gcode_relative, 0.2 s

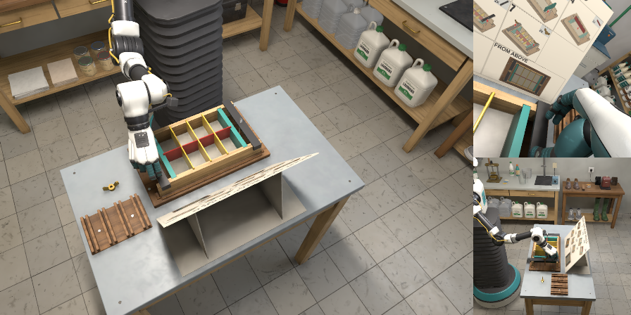R 594 -447 107, 0 1 -100, 92 -39 -1, 45, tips 23 12 125, 24 72 125, 6 71 125, -10 41 66, -22 39 59. Base. Camera 1155 -607 970, -43 36 -83, 60 80 4

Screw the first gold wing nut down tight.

G91 G1 X-9.0 Y-16.4 Z15.5 A-0.1 B0.1 C2.9 S0.0
M100 (thumb) 3.2 23.7 -10.4
M100 (index) -1.6 -12.6 -3.3
M100 (middle) -1.0 -11.8 -4.6
M100 (ring) 0.0 0.0 -1.6
M100 (little) 0.7 0.9 -1.7
